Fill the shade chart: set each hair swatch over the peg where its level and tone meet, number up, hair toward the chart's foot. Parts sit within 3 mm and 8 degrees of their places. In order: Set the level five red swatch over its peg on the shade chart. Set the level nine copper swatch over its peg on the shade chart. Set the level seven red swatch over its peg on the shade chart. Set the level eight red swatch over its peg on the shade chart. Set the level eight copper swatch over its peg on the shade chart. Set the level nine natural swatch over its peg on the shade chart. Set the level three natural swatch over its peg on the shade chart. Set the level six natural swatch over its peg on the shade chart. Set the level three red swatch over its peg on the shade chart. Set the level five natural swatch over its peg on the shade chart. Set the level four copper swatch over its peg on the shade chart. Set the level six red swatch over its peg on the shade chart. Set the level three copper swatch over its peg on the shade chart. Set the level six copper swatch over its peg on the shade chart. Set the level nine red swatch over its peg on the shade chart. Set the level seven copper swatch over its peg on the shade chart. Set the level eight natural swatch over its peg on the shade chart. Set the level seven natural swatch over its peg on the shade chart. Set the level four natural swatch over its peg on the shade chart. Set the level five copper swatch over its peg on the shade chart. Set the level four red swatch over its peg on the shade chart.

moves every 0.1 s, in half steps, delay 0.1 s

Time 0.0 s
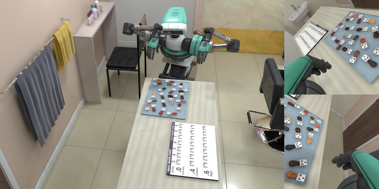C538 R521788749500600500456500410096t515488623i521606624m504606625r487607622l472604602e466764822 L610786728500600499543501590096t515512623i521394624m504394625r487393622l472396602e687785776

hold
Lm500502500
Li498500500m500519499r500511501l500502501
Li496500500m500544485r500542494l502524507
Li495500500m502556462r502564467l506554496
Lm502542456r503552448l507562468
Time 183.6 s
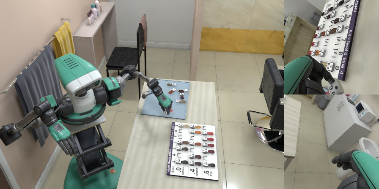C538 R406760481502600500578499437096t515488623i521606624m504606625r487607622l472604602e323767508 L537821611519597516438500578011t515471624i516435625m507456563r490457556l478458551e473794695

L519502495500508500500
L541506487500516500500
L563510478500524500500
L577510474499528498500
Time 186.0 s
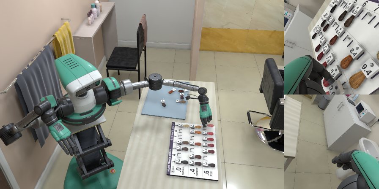C538 R406759481502600500578498437096t515488623i521606624m504606625r487607622l472604602e323767508 L600830589525597495515501599011t515471624i516435625m507456563r490457556l478458551e519784648

L500514500
L500514500
L499516498
L499518498
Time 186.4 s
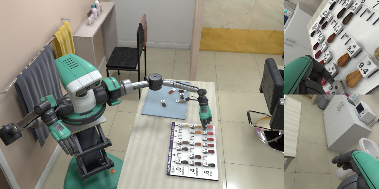C538 R406759481502600500578498437096t515488623i521606624m504606625r487607622l472604602e323767508 L600833590526597496514501599011t515471624i516435625m507456563r490457556l478458551e518785648

L500514500
L500506500
L500500503t502487497i501512497m500499500
L500500506
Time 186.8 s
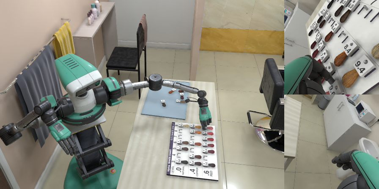C538 R406759481502600500578498437096t515488623i521606624m504606625r487607622l472604602e323767508 L600836589526597496514501599011t515471624i516435625m507456563r490457556l478458551e518785648

hold
hold
Lt502491498i502510498
L500500500t501497499i501503499
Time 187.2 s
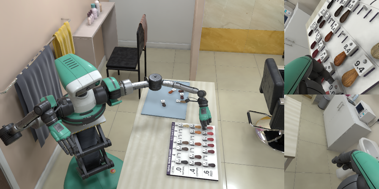C538 R406759481502600500578498437096t515488623i521606624m504606625r487607622l472604602e323767508 L600836590526597496514501599011t515470624i515434625m507455563r490457556l478458551e518786648

Lt500501500i500499500
Lt500502500
Lt500502500i500499500
Lt500503500i500498500
Lt500508500i500495500m500501502r500501501l500501501
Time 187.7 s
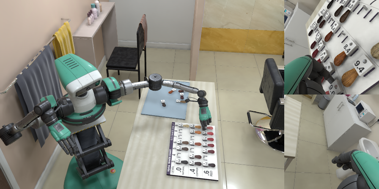C538 R406759481502600500578498437096t515488623i521606624m504606625r487607622l472604602e323767508 L600836590526597496514501599014t515471624i515431626m507455563r490457556l478458551e518786648

L500498500t500515500i500489500m500501505r500503503
L500482500t500515500i500492500m500500506r500502506l501502505
L500464503500498500500t500509500i500496500m500500506r500501504l501501504
L491462518500496503500t500501500m500500506r500500503l501502504
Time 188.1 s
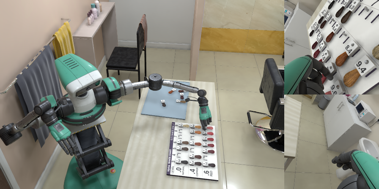C538 R406759481502600500578498437096t515488623i521606624m504606625r487607622l472604602e323767508 L600833590526597496514501599032t515485624i515422626m507455568r490460560l478460554e518785648

L486468536501492504500t500498500m500501505r500500502l500500504
L476470559501486507500t500497500r500500502l500500504
L471468577499482508500r500500502
L465478589501478510500r500500502
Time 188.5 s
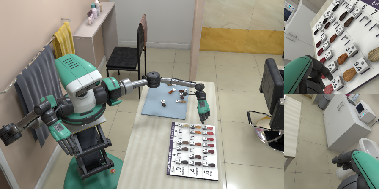C538 R406759481502600500578499437096t515488623i521606624m504606625r487607622l472604602e323767508 L596826600522598498505501600030t515484624i515422626m507456574r490460563l478461559e515785656

Re499500498 L462490595500476513500r500500502e457524567
L462498597500476513500r500500502
L462500597497478513500
L462500600497476513500
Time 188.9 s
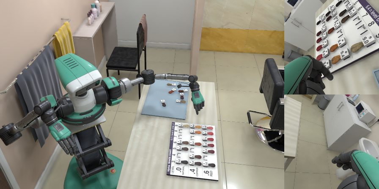C538 R406759482502600500578498437096t515488623i521606624m504606625r487607622l472604602e323767508 L588824621514599501488501599030t515484624i515422626m507456574r490460565l478461560e506790671

L463500599499476511500
L462500597499476511500e451518541
L462498597497476513500
L462498600496478514500
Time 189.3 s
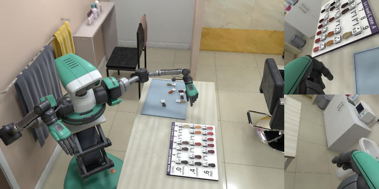C538 R406759481502600500578498437096t515488623i521606624m504606625r487607622l472604602e323767508 L580824642506600501469501595030t515484624i515422626m507456574r490460566l478461560e495794682

L462500600495478512500
L462500597496476511500
L462498597496476511500
L462500600496476511500
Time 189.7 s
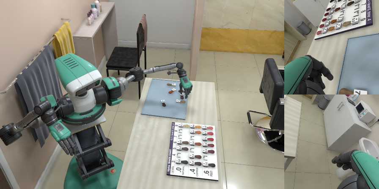C538 R406759481502600500578498437096t515488623i521606624m504606625r487607622l472604602e323767508 L571824664497600498453501588030t515484624i515422626m507456574r490460566l478461560e485795689

L462500600495476509500
L465504595495478509500
L467512588495480509500
L469520575495482507500
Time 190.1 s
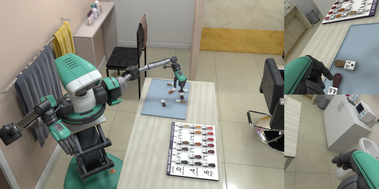C538 R406759482502600500578498437096t515488623i521606624m504606625r487607622l472604602e323767508 L563825685491599492438500579030t515484624i515422626m507456574r490460566l478461560e477795693

L476526562497486505500
L483524545498490504500
L489518530497494503500
L493510516498496501500
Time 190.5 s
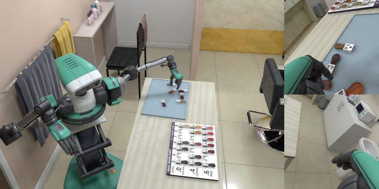C538 R406759482502600500578498437096t515488623i521606624m504606625r487607622l472604602e323767508 L558830698488599488431500572030t515484624i515422626m507456574r490460566l478461560e474796694

L498504507
hold
L500500500
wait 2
L500516500500498500500t500495500i500506500
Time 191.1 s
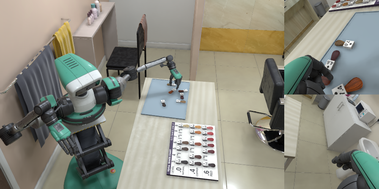C538 R406759481502600500578498437096t515488623i521606624m504606625r487607622l472604602e323767508 L558831699488598488430500572030t515484624i515422626m507456574r490460566l478461560e474797694

L502532499500496500500
R500500500 L502530499500496500500i500506500
L500520500t500496500i500506500
L500510500t500496500i500506500
